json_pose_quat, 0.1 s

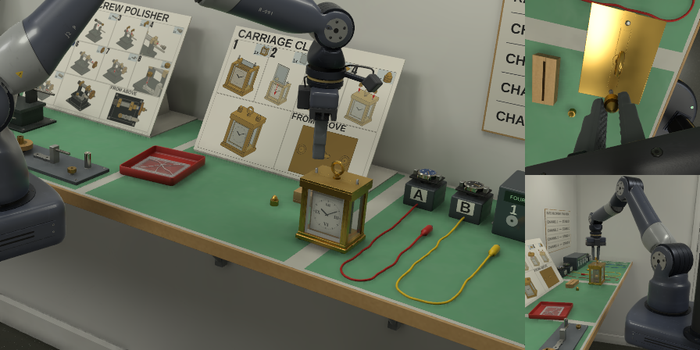R 543 -310 165, 0 0 -100, -73 -69 1, 16. Camera -561 -1279 697, 66 66 -37, 72 -69 6
{"arm": {"position": [0.543, -0.310, 0.165], "rotation": [0.003, 0.919, -0.395, -0.001], "gripper": 0.016}}

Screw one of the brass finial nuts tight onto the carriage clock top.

{"arm": {"position": [0.543, -0.309, 0.159], "rotation": [0.002, 0.918, -0.396, -0.001], "gripper": 0.000}}
